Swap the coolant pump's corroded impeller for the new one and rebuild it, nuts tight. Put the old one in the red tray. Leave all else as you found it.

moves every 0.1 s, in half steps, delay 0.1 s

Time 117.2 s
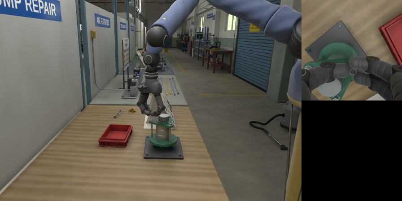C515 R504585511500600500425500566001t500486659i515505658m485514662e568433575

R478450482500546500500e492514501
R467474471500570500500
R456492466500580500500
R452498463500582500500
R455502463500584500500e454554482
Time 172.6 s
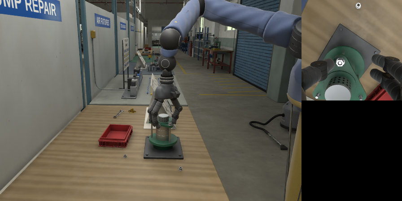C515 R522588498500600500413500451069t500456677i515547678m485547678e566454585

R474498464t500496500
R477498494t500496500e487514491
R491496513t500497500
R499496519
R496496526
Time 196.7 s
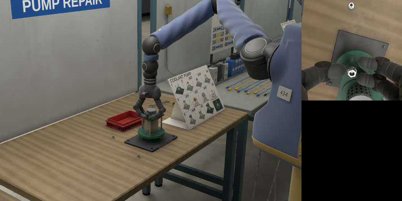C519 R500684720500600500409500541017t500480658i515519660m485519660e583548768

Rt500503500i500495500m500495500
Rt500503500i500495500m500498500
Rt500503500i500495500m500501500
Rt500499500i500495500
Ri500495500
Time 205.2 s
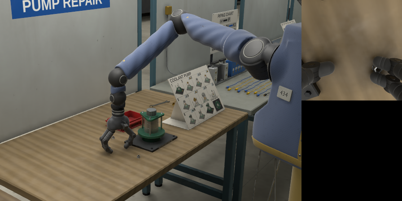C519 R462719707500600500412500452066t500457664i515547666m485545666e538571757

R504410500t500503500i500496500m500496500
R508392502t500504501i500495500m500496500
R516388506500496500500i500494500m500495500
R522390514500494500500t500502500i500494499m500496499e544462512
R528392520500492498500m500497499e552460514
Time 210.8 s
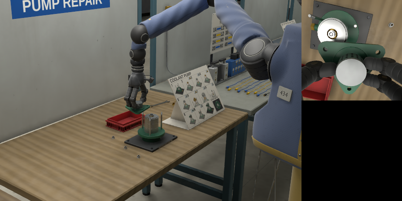C519 R481672731500600500455500411041t500465660i515528659m485528660e575539763

R398526471502476502500
R406546473502476502500
R412560476500478502500
R418570478500480502500
R424574480502482502500
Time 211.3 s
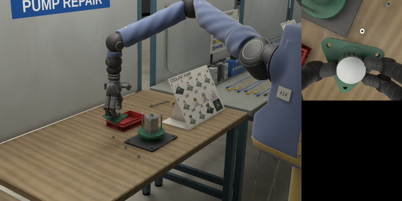C519 R455682724501600499476500403040t500466659i515528660m485527660e549554759

R438582482502484502500
R454588486502488502500
R472582492502492504500
R488568496
R500550500
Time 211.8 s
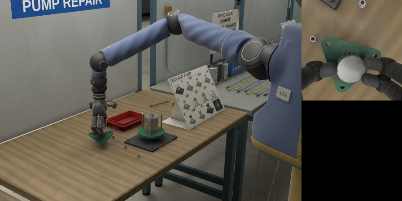C519 R439706720501600500489500401039t500466660i515528660m485527660e532572753

R504536500
R504516500t500512495i500489495m500489494
R504506500
hold
hold
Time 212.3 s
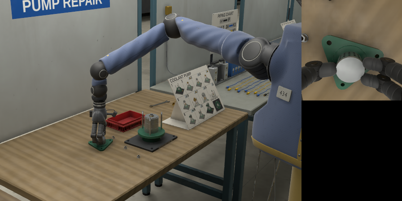C519 R439714720500600499489499401040t500464660i515527658m485526658e530575752

R502500498t500514494i500491497m500491496
R502504498
R502508498
R502510498
R502492500500500500500
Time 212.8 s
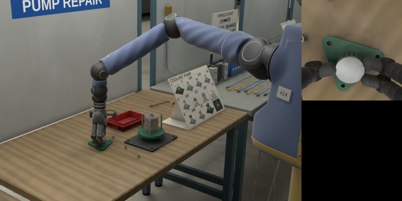C519 R439715720500600499489499401040t500464660i515527658m485526657e529575752

hold
R502492498502500500500
R504494498
hold
hold
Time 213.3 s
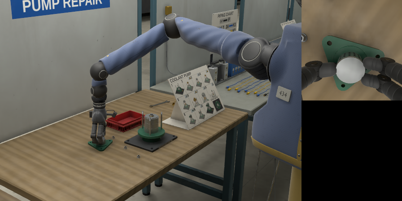C519 R438715720500600499489499401040t500465659i515527659m485527658e530575752

R502498500502500500500t500508497i500494498m500494498
Rt500501500i500499500m500499500
R502496498t500499502i500501500m500501500
Rt500498503i500503500m500503500
Rt500495507i500504500m500504500
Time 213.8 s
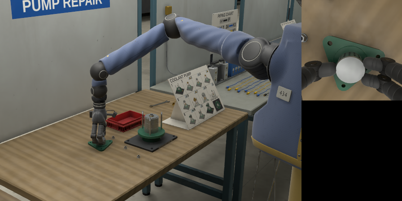C519 R439715720500600499489499401043t500463661i515528659m485528658e529575752

Rt500493510i500509507m500509507
Rt500489512i500516518m500516519
R504496500t500494508
Rt500498505
Rt500497502i500502503m500503503
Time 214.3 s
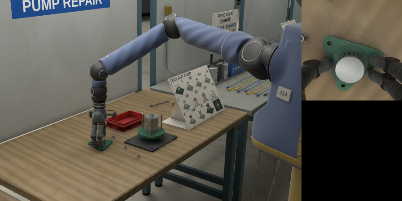C519 R439714719500600500489500401070t500453675i515546676m485545676e529575752

hold
Rt500498498i500501501
Rt500500499
Rt500500501
hold
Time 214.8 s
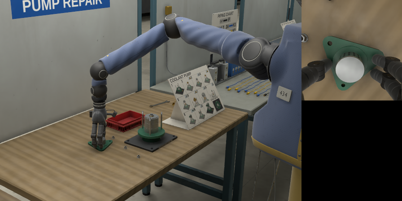C519 R439714719500600499489499401073t500452675i515547677m485548678e529575752

Rt500500501
Ri500501501
hold
R502492500
R502470500
R506444500
R514418500502498500500i500499500
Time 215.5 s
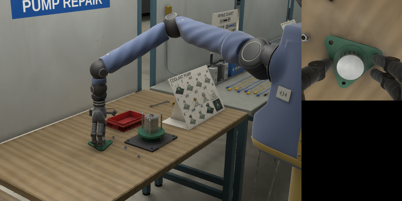C519 R439709720500600500489500401074t500451677i515548678m485548678e531573753

R526408502502494500500
R540410506500488500500
R552416510500484500500
R564424512500482498500
R572428512498480498500e560438514
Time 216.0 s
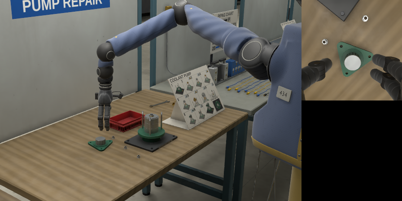C519 R447689721499600501498501400074t500451677i515548678m485548678e540560756

R576432514498480498500e566438514
R580436514500478500500e568438510
R586448516500476500500e570440506
R592462517498474498500e574444506
R598476519498472498500e572450504
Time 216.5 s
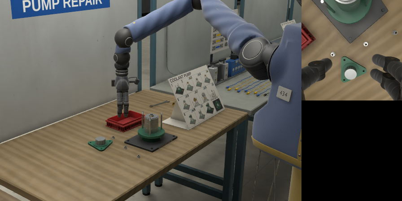C519 R468674725499600501518501402074t500451677i515548678m485548678e559542759

R598486519500472498500
R600494519500472498500
R598498519498472498500
R596498519498474500500
R584504514500478500500
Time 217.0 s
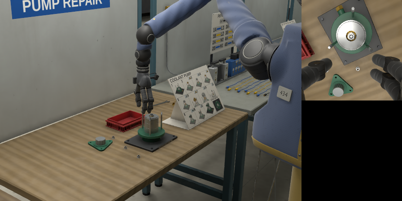C519 R493672730500600500543500410074t500451677i515548678m485548678e580528759

R562522510500482500500
R534536504500490498500e502514508
R514540502500496498500e486526512
R502532498
R500516498
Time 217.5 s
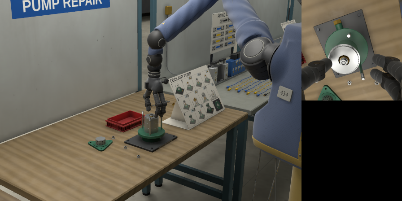C519 R504680733500600500552500415074t500451677i515548678m485548678e588526760

hold
hold
hold
hold
R528498486
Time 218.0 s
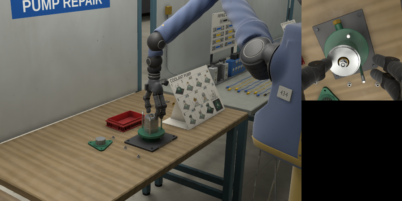C519 R504681732500600500552500415074t500451677i515548678m485548678e587527760

R550500474
R538498472
R510496476
R488498486
R482500492
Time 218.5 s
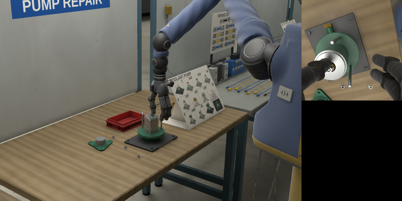C519 R511681728500600501552501415076t500450677i515547678m485548678e590526760

R478500490498498500500
R476502482t500502500
R480502478t500504500
R486504480t500507500
R484504490t500508500
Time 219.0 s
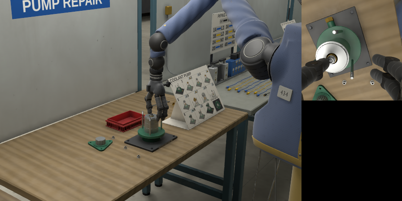C519 R506680726499600501552501415079t500446677i515547678m485548678e586527760

R478504504t500509500
R490502530t500508500
R510498546t500502500e520502504
R538494524t500498500
R556496488t500496500
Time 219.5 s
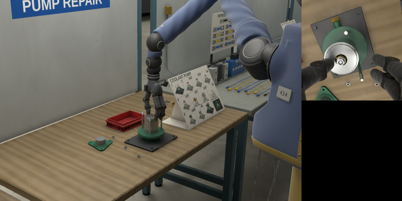C519 R505682732500600500552500415070t500455677i515547678m485548678e586528760

R538496472
R508498474
R486498486
R480500492
R476500490t500501500
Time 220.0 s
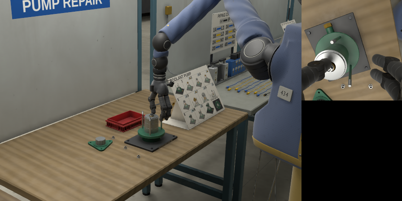C519 R510681728500600501552501414076t500450676i515547678m485548678e589526760

R476502482t500502500
R482502478
R486502478t500507500
R484502488t500509500
R478502504t500510500
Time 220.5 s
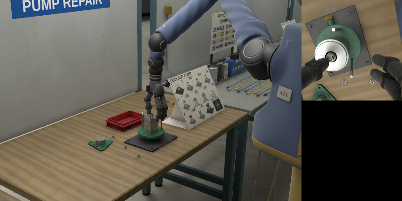C519 R505681725500600501552501415079t500446676i515547678m485548678e585527760

R488500530t500509500
R510498546t500503500
R538496524t500498500
R556496490t500496500e534496502
R538496472
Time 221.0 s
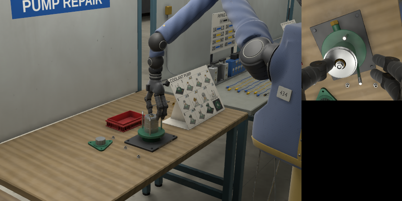C519 R508681731500600500553500415071t500454676i515547678m485548678e587526760

R508498474
R488500486
R480500492
R476500490
R476502482
